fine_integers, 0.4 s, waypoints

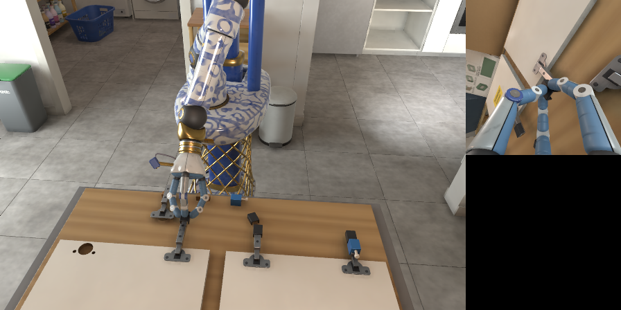R 604 100 885, 75 12 -65, -64 -10 -76, 10, tips 0 -2 144, 17 8 146, -17 9 146. Base. Camera 1161 354 1549, -76 -18 -62, -23 97 0
60404,10000,88507,-18149,15483,-7216,1026,0,-158,14379,1664,791,14578,-1725,883,14571,0,0,0

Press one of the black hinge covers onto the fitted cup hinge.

60603,9357,88489,-18089,15567,-7260,0,0,178,14193,264,590,13978,-332,586,13976,-5,-7,1
